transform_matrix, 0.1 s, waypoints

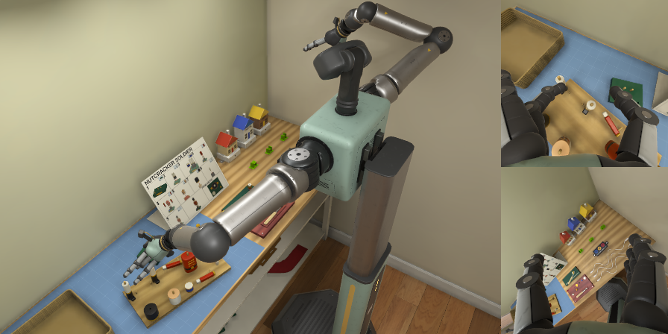R 401 -481 629, 63 -12 -77, -58 -73 -36, 126, tips 0 -75 145, 23 74 147, 0 74 147, -23 74 147. L 536 556 198, 69 33 -65, 43 -90 0, 69, tips 0 50 145, 23 -103 129, 0 -37 147, -23 -103 129. Base. Camera -372 1019 1366, 48 -60 -64, -80 -60 -4
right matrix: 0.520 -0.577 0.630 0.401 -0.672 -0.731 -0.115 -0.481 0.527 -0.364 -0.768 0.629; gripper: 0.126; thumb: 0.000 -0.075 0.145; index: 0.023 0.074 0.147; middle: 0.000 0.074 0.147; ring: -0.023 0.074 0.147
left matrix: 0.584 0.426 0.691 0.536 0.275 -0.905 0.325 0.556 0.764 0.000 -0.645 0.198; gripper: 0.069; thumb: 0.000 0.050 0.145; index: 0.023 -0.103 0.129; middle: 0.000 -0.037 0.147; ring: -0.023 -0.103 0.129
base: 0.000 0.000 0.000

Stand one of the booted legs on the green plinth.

right matrix: 0.519 -0.577 0.631 0.401 -0.672 -0.731 -0.115 -0.481 0.527 -0.364 -0.768 0.629
left matrix: 0.583 0.436 0.685 0.550 0.290 -0.900 0.326 0.612 0.759 0.009 -0.651 0.162; gripper: 0.049; thumb: 0.000 0.038 0.145; middle: 0.000 -0.029 0.147
